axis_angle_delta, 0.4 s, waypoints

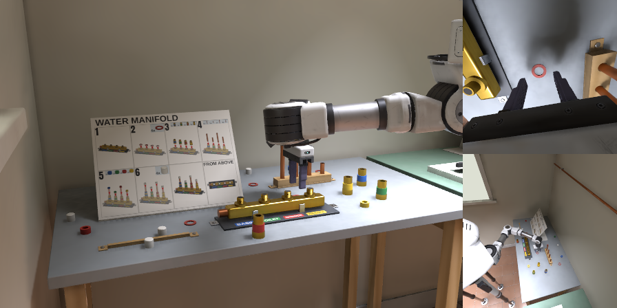R 699 -99 870, 0 -1 -100, 88 -47 0, 50. Base. Camera -32 1021 1292, 65 -72 -24, -75 -66 -2

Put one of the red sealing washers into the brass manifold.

position: 0.0 0.1 -3.6
base: 0.0 0.0 0.0
